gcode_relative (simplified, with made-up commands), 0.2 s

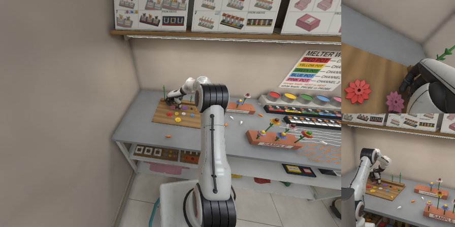R 771 39 14, 0 0 -100, 65 76 0, 29, tips 23 31 156, 23 102 158, 9 62 105, -14 57 94, -30 55 84. Base. Camera 23 147 688, 70 -8 -71, -12 -99 0

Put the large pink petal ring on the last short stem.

G91 G1 X0.0 Y0.1 Z-4.6 A0.0 B0.2 C0.0 S29.5
